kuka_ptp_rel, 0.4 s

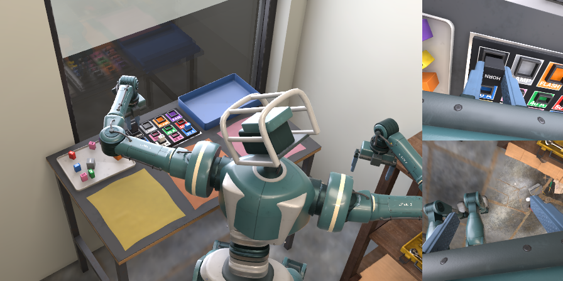R joints 94 79 -73 127 -77 105 -129, 327 -321 153, 0 0 -100, -1 -100 0, 110. L joints 82 90 -81 79 90 -91 43, 363 611 64, 1 -1 -100, 81 -59 1, 27. Torso joints 250. Base. Camera -1021 -112 1493, 69 19 -70, 30 -95 3

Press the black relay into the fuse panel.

L: PTP_REL {A1 -0.36, A2 -0.19, A3 -0.28, A4 -0.51, A5 0.09, A6 0.63, A7 -0.33}
L: GRIP(0.0)
